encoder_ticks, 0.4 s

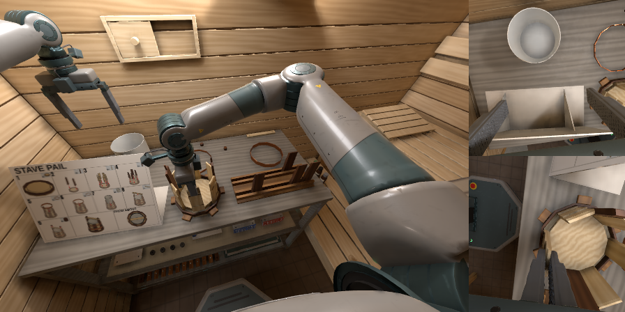R joints 98 10 -100 112 -86 79 11, 469 48 1027, 0 0 -100, 100 1 0, 7. L joints 105 37 -91 68 98 -102 31, 723 335 1198, 0 0 -100, 0 -100 0, 128. Torso joints 781. Base. Camera 137 -18 1508, 69 -17 -71, -24 -97 0
3160,2166,913,3327,1064,2950,2170,7,3240,2475,1013,2818,3160,890,2400,128,781,0,0,2048

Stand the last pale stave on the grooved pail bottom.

3136,2162,894,3325,1034,2937,2176,0,3240,2475,1013,2818,3160,890,2400,128,781,0,0,2048
